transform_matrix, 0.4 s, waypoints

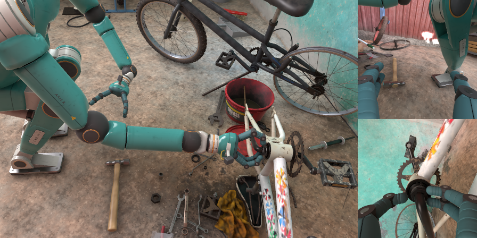R 820 -371 342, 97 -26 1, -6 -26 -96, 32, tips 0 -25 130, 12 24 131, -12 24 131. L 320 27 194, -41 -90 -13, -91 39 13, 126, tips 0 75 145, 12 -74 147, -12 -74 147. Camera 431 -850 1002, 15 69 -71, 99 -16 6
right matrix: -0.255 -0.060 0.965 0.820 -0.929 -0.262 -0.262 -0.371 0.269 -0.963 0.011 0.342; gripper: 0.032; thumb: 0.000 -0.025 0.130; index: 0.012 0.024 0.131; middle: -0.012 0.024 0.131
left matrix: 0.072 -0.910 -0.408 0.320 -0.169 0.392 -0.904 0.027 0.983 0.135 -0.126 0.194; gripper: 0.126; thumb: 0.000 0.075 0.145; index: 0.012 -0.074 0.147; middle: -0.012 -0.074 0.147

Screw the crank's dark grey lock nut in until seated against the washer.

right matrix: -0.254 -0.062 0.965 0.823 -0.929 -0.262 -0.262 -0.372 0.270 -0.963 0.009 0.342; gripper: 0.024; thumb: 0.000 -0.020 0.130; index: 0.012 0.021 0.131; middle: -0.012 0.022 0.131
